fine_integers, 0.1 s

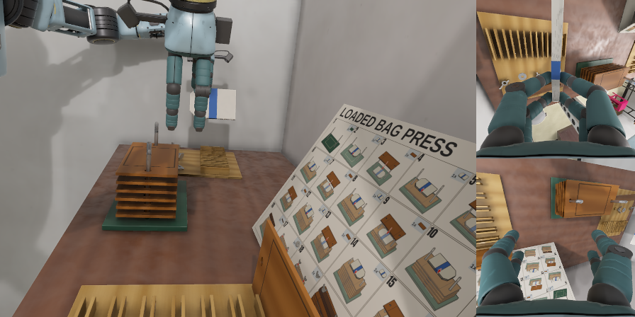R 483 -103 268, -4 37 -93, -10 92 37, 107, tips 19 -62 131, 19 61 131, -19 61 131, -19 -61 131. L 499 450 228, 4 -39 -92, 5 -92 39, 4, tips 19 10 129, 19 -10 131, -19 -10 130, -19 10 130. Base. Camera 517 -639 333, 10 96 -27, 99 -7 10
48350,-10349,26770,1613,-30552,-5905,10658,1885,-6185,13134,1857,6092,13095,-1857,6116,13103,-1857,-6148,13087,49885,44956,22835,27414,739,392,392,1876,1022,12927,1857,-990,13051,-1857,-992,13016,-1857,1026,13049,0,0,0

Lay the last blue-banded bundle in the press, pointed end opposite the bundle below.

49685,-4566,26919,1607,-30600,-6000,10671,1878,-6117,13118,1857,6130,13084,-1857,6112,13121,-1857,-6210,13105,48772,37198,22946,25097,824,437,0,1873,-1838,11083,1857,3089,9628,-1857,2955,9723,-1857,-3120,9549,2,-1,3
